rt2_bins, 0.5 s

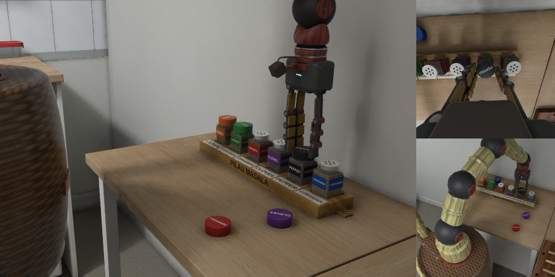R 675 107 110, 1 0 -100, 37 -93 0, 47. Base. Camera 325 -761 416, 16 94 -31, 99 -16 1

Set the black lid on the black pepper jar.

0 128 128 128 128 128 128 145 128 128 128
